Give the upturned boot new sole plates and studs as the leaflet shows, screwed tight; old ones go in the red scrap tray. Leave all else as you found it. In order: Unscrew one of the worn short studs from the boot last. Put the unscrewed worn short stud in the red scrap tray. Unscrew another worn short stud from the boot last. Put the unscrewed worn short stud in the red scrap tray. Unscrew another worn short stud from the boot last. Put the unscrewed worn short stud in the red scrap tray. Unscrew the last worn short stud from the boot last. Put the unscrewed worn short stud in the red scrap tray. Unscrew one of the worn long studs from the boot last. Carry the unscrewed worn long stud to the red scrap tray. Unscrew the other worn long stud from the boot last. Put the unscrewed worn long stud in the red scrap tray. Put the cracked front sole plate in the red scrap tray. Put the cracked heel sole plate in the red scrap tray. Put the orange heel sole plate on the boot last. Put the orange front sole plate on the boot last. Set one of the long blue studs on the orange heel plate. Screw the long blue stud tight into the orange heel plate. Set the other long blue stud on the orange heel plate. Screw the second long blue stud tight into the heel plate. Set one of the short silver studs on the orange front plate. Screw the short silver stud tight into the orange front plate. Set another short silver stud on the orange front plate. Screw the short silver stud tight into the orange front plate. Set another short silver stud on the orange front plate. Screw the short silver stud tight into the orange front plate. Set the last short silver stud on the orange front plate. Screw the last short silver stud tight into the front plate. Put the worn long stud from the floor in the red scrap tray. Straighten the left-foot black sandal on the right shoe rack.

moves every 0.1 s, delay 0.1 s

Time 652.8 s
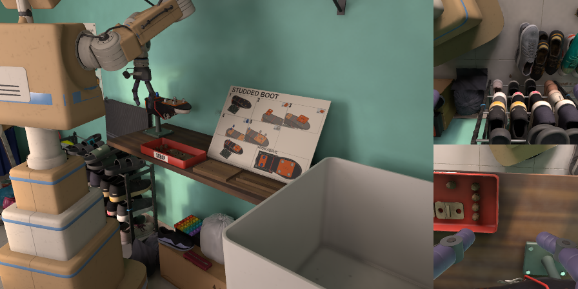C520 R429582586500600500424500566060t500462646i500538647e470490558 L318636607500600500421500562126t500575646i500426647e287597550

L499499499500520500500
L499499499500510500500
hold
hold
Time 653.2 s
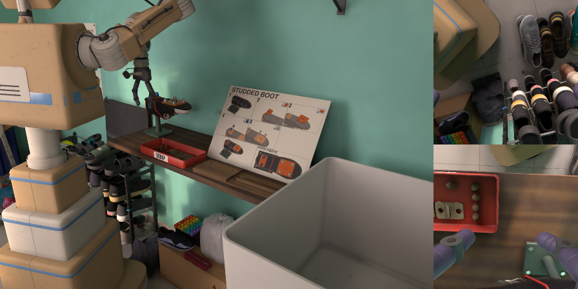C520 R429582586500600500424500566060t500462646i500538647e470490557 L318636607500600500446500584126t500575646i500426647e288597549

L499498499500500500500
hold
L500499500500493500500t500488500i500512500
L500499500500480500500
L499499499500465500500t500489500i500511500
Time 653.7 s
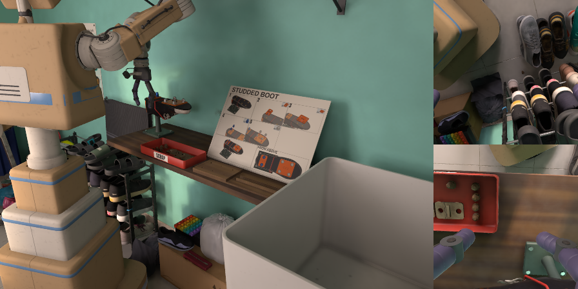C520 R430582586500600500424500566060t500462646i500538647e470490557 L318636607500600500443500582126t500572646i500429647e288597549

L499499499500454500500t500493499i500510499
L500499499500448500500t500494500i500511500
L499499500500446500500t500495500i500511500
L500499499500445499500t500494500i500512500
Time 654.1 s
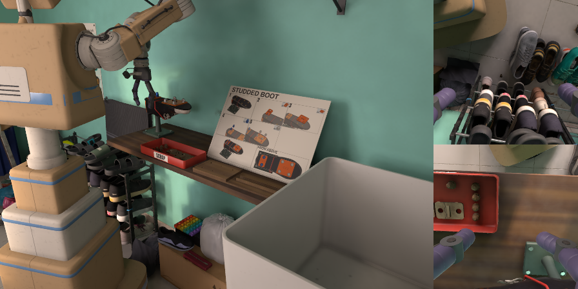C520 R429582586500600500424500566060t500462646i500538647e470490557 L318636607500600500410500543100t500559646i500442647e285597551

L500499499500446499500t500493500i500512500
L500499499500453500500t500492500i500512500
L499499500500462500500t500492500i500512500
L499499500500475500500t500492500i500512500
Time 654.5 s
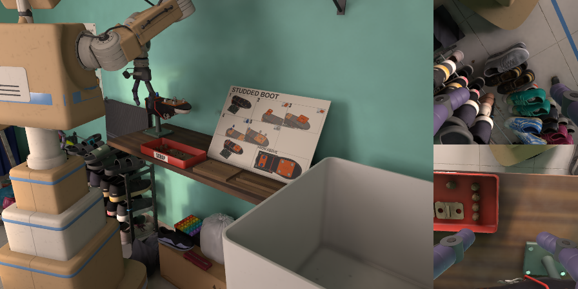C520 R429582586500600500424500566060t500462646i500538647e470490557 L318636607500600500409500459076t500550646i500458647e282597553

L499499499500488500500t500492500i500512500
Lt500492500i500512500
Lt500489500i500512500
Lt500488500i500505500
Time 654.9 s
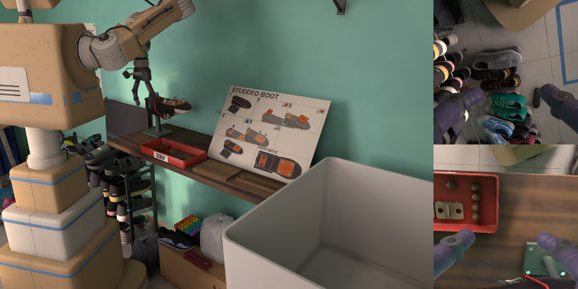C520 R429582586500600500424500566060t500462646i500538647e470490557 L318636607500600500421500439055t500542646i500470647e281597554

Lt500488500i500506500
Lt500488500i500504500 B500500499
Lt500498499i500504499 B498501492
Lt500493498i500514496 B494501482
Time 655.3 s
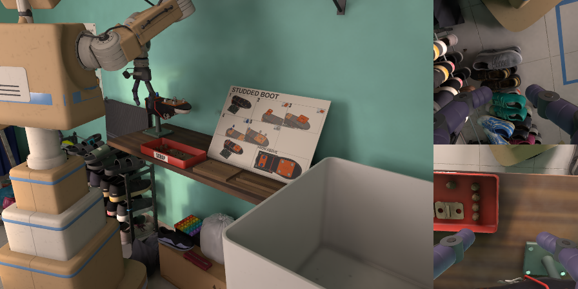C520 R430582586500600500425500566060t500462646i500538647e470490557 L318636607500600500421500439029t500526646i500480647e281597554

Lt500498499i500503499 B490501471
Lt500489498i500512496 B487502461
Lt500500501i500494502 B484503452
Lt500500501i500499501 B481504443
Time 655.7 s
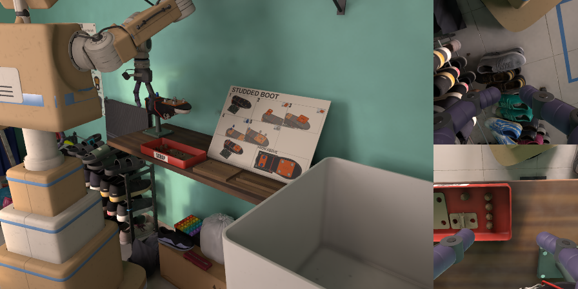C520 R432582576500600500430500571060t500462646i500538647e470490544 L323636606500600500416500446015t500520645i500488645e281597556

Lt500502502i500492503 B479504437
B477504431
Lt500499500 B475505424
Li500498500 B474506420
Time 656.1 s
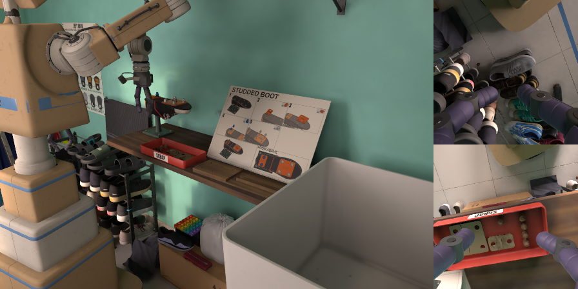C520 R436582552500600500444500583060t500462646i500538647e467490514 L333636602500600500407500462019t500519646i500484647e284597561

B473506419
B473505419
B473505419
B474505423
